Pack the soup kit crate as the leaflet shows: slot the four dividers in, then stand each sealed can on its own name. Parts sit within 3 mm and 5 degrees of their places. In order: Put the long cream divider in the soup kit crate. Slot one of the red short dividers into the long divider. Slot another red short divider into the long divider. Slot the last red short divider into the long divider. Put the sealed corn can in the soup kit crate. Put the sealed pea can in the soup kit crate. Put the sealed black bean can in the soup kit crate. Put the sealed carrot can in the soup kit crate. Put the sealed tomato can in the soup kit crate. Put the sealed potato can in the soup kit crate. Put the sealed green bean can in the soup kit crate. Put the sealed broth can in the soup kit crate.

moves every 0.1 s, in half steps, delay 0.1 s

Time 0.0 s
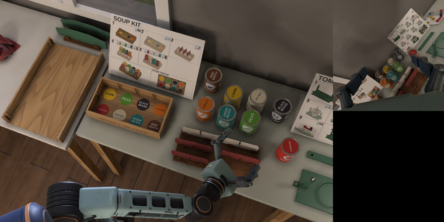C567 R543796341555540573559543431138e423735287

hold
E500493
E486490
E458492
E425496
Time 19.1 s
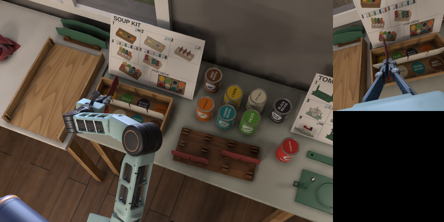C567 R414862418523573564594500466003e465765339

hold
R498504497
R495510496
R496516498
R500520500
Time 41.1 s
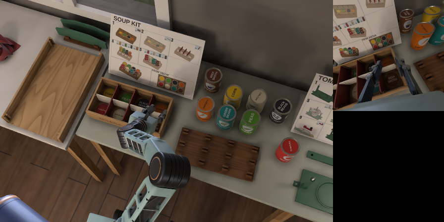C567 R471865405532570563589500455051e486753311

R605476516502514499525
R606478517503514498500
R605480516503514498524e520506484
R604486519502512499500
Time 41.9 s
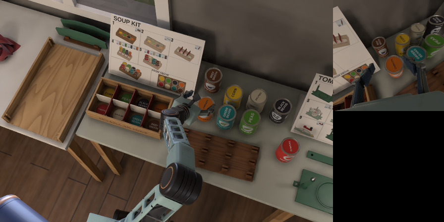C567 R517858412544569558579500439097e493754304

R592504518503510498500e533532506
R578504515502508499500
R567504513502508499500
R544504509502506499500
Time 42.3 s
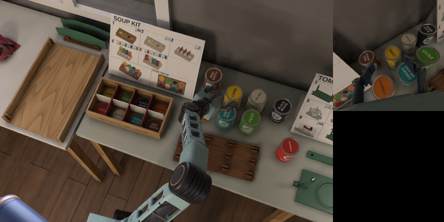C567 R537858416549568555574500433097e500760305

hold
hold
hold
R500500500
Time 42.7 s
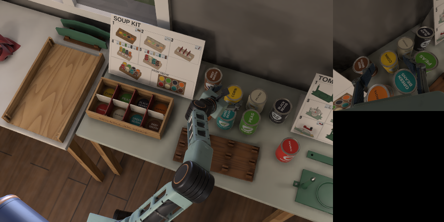C567 R542859417551567554573500431097e501762306

R502506503
R511524512
R519544521
R523550523
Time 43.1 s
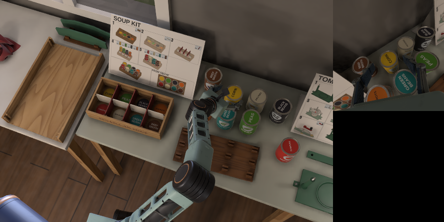C567 R543861418551567554573500431097e502764308

R522544521
R517534518
R512526514
R506512505
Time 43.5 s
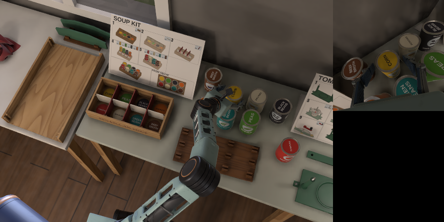C567 R548871423551567554573500431097e506773313

R501504502
hold
R500500500500500500460
R500500500500500500460
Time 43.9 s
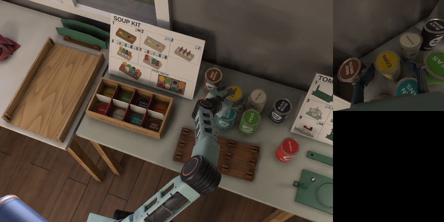C567 R549872424551567554573500431097e507775314

R500498500500500500460
R500500500500500500460
R502500499500500500460
R500500500500500500490
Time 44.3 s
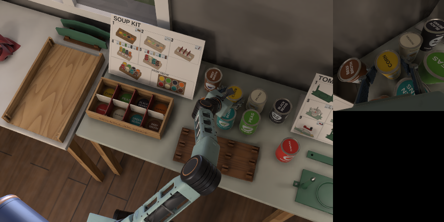C567 R548872424551567554573500431074e507774314

R500494500500500500490
R500468500500498500490
R498436501502496499500e485464478
R495406503502490499500e479450469
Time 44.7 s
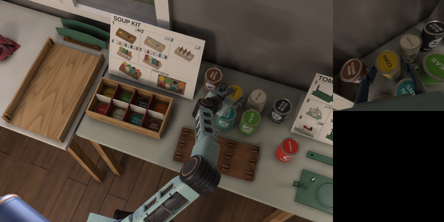C567 R549869424550567554573500432074e506773313

R488394503499482498500e474446462
R476390507499478498500
R461396510502478499500
R439414510502476499500
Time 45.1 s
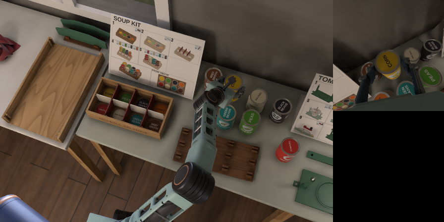C567 R545847425543568560582500442074e501762305

R419434509502474499500
R402462506502474499500
R392482505502474499500
R388496506500474500500
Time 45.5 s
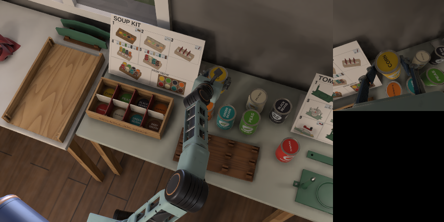C567 R526835427531567568591500459074e496755299

R390502505500474500500e488488496
R390508505500476500500e488492501
R391510506500476500500e486492507
R390512509498476501500
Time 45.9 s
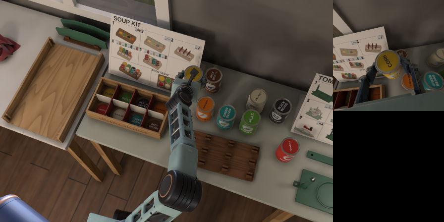C567 R503836428518567572597499476074e492751298

R390514509499476503500
R392514508501476502500
R392514508502476499500
R393514510500476500500e494506526
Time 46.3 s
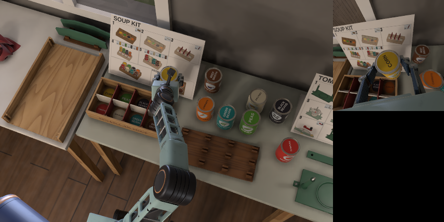C567 R479840430505567574600500494074e489750301

R395514509500476500500e499512527
R394514507501476502500e497514531
R394514507501478502500e494514533
R391514506500478500500e493516539
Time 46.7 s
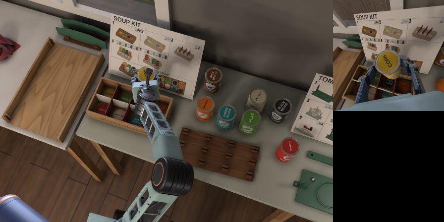C567 R456843433492567574599500511074e487752308

R392514508500476500500
R395514509500476500500
R396516508501476502500
R404514507501478502500
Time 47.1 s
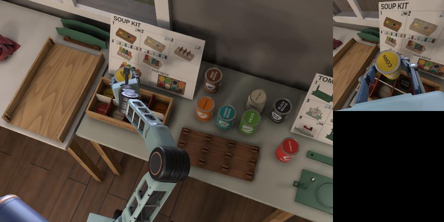C567 R433847435480567571596500528074e485756317

R411514505500480500500e489524541
R428512505500484500500
R445508504501488502500
R471504500
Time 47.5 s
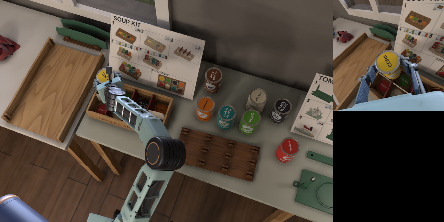C567 R415851436470567567591500541074e482761326

hold
hold
hold
R496502505
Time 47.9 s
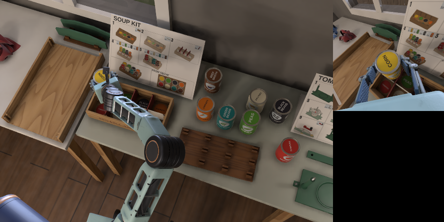C567 R412851436469567567591500542074e482762328

R492506510
R493510507
R498514501
R502520499
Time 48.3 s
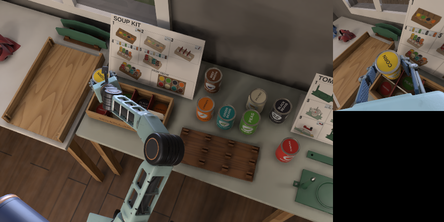C567 R411854438469567567591500542074e482764331

R502526499
R500532500
R499540498
R499544498
